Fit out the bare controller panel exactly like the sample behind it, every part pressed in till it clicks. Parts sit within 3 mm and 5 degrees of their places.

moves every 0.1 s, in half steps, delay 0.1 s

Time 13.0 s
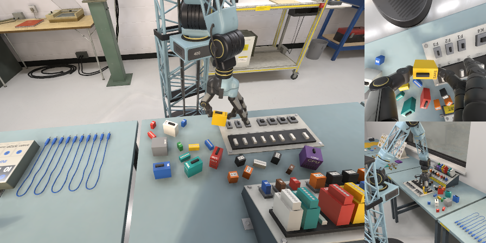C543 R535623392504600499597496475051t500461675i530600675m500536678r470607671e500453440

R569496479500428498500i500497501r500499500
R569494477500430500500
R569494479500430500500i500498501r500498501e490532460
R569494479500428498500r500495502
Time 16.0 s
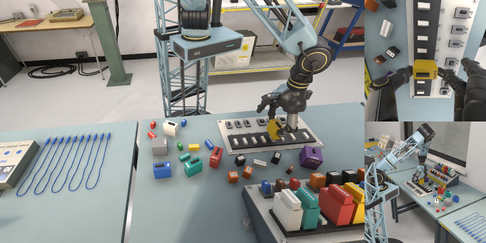C543 R588624376500600504490496599051t500461675i530594676m500536678r470595676e503485407

R498518498
R500514500
R500514500
R500518500
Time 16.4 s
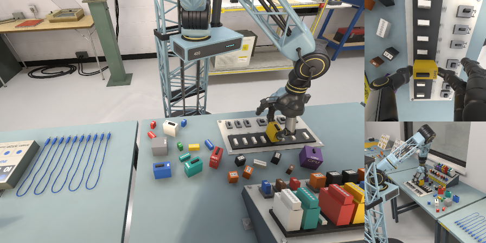C543 R587628376500600505490495599051t500461675i530594676m500536677r470595676e503487406

R500522500
R498522500
R498518500
hold
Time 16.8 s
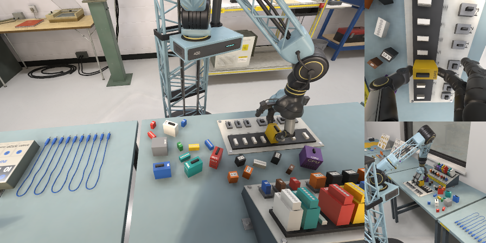C543 R587630376500600505490495599051t500461675i530594676m500536677r470595676e504488405

Rt500528492m500458484r500500501
hold
Rt500522494m500467489
R500510500t500507499m500488498r500499500
R500508500t500499500m500500501r500500499
R500506502
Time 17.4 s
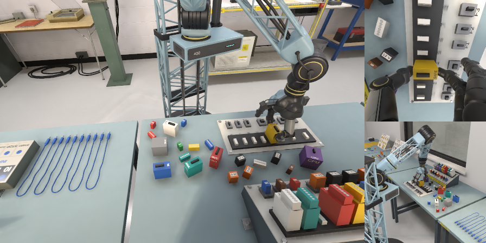C543 R587630376500600505490495599052t500462675i530594676m500537677r470594677e504488405

R500504502t500499500m500499500
R498496500m500500499
R498490500t500498500i500502499m500502499r500502499
R500476500t500493500i500511494m500507500r500511495
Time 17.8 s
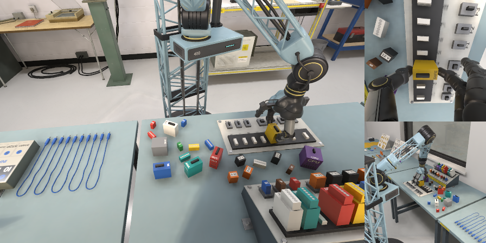C543 R587630376500600505490495599056t500459675i530594676m500538678r470595676e504488405

R504460498500502500500t500491500i500520489m500508500r500519490
R515440483500510500500t500494500i500520488m500506500r500516490
R530436465500518500500i500514491m500502500r500515490e508486510
R555456439500528500500i500511492r500511492e534510490
